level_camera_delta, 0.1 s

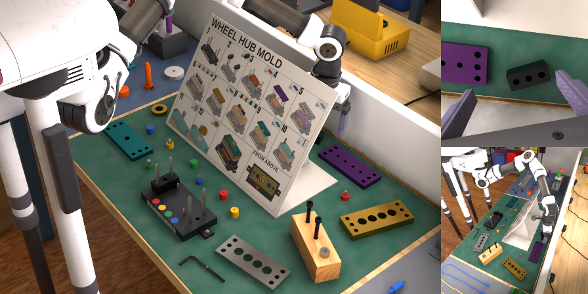R 238 928 1204, -1 100 -1, -84 0 54, 102. Base. Camera 1861, 0 64 77, 100 0 0

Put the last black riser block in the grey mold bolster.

R500503501500498500500
